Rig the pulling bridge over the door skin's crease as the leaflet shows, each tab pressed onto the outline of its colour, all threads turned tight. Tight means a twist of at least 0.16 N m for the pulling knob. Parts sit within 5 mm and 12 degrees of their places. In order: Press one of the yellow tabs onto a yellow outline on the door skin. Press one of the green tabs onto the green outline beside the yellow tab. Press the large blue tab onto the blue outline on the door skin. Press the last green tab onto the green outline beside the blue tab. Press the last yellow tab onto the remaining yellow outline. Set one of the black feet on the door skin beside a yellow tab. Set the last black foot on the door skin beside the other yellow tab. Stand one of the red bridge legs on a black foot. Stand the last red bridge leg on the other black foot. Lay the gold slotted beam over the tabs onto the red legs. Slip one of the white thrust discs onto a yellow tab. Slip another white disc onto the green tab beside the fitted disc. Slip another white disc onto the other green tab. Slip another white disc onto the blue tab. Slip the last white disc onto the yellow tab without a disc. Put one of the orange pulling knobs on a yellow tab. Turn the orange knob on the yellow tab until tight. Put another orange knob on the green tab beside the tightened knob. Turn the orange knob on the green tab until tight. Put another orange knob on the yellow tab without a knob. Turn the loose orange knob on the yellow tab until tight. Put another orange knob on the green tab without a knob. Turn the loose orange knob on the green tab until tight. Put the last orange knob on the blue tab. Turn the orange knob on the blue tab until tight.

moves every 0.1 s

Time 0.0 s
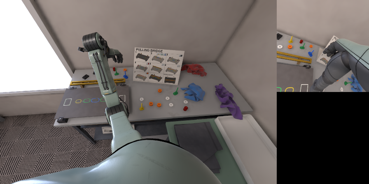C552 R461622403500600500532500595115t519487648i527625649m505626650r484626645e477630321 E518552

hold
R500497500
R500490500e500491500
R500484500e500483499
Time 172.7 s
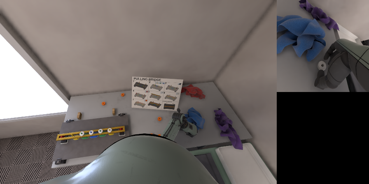C553 R602737331500600500596500474025t522526629i522587630m508552589r487548580e520664268 E510553

R500506500
hold
hold
Rt500502500i500499501
Rt500505500i500496501
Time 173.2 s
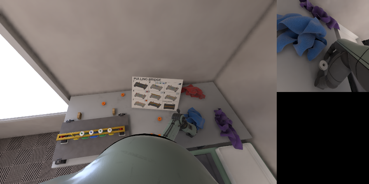C553 R602739332500600500596500474025t522526629i522587630m508552589r487548580e520664268 E510553

hold
Rt500504500i500495501
Ri501495500
Rt500502500i501495500
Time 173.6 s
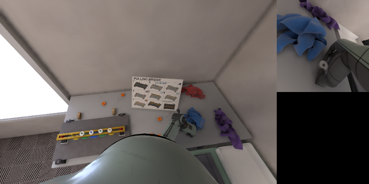C553 R602738332501600500596499474017t522531629i523582630m508552589r487548580e520664268 E510553

Rt500502500i501495500
Rt500498499i499500500
Rt500501499i500499500m500500499r500500498
Rt500502499i500498499m500500496r500500496
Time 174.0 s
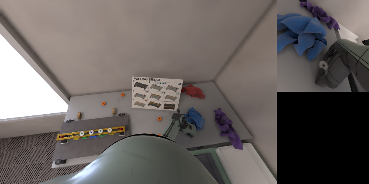C553 R602739332500600500597500474016t522531628i523579630m508552589r487548579e520664268 E510553

Rt500504499i500497499
Ri500496499m500500496r500500496
Rm500500496r500500497
Rm500500496r500500497
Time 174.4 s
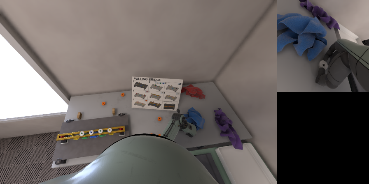C553 R602739332500600500597500474014t522533628i523578630m508552584r487548574e520664268 E510553

Rm500500496r500500497
R500500500m500500496r500501497
R500495500
R500488500
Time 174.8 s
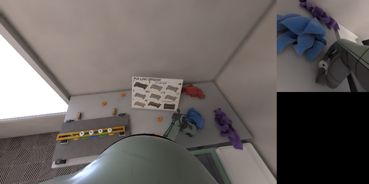C553 R602737331500600500596500474013t522533629i523578630m508552579r487549571e520665268 E510553

R500483500m500501499r499501498
R499479500
R490474501499498501500
R479470502498495501500
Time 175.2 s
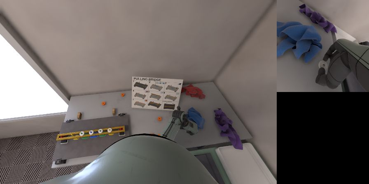C553 R598727332500600499597500476014t522533629i523578630m508553578r486550569e518665266 E510553

R463471502498492501500
R449474503497489502500
R442478503497487503500
R441481504497487503500
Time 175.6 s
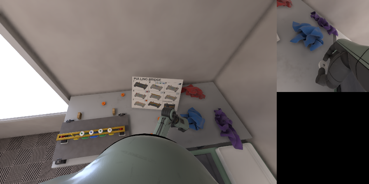C553 R576715333498600496600501493014t522533629i523578630m508553578r486550569e510667258 E510553

R441484504497486503500
R440485503496485503500
R439486502496486502500
R438487502497486502500
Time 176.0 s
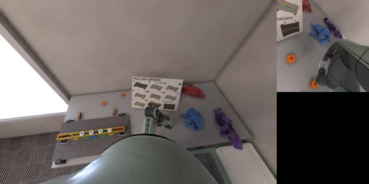C553 R549708334499600490599502514014t522533629i523578630m508553578r486550569e506667249 E510553

R438488501498485503500
R438488500498484503500
R440489500498484502500
R441490499498484502500
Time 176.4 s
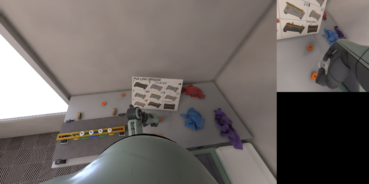C553 R522703334501599487593504537014t522533629i523578630m508553578r486550569e506667244 E510553

R441491499499484502500
R440491498499484502500
R440491497499484502500
R440491496499483502500
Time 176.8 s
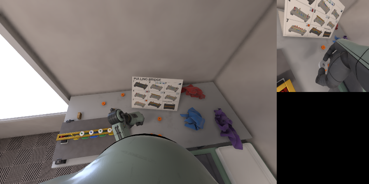C553 R496699333504599487581504559014t522533629i523578630m508553578r486550569e507667245 E510553

R440492495500482502500
R439492495500482502500
R437493494500482502500
R437493493501481502500
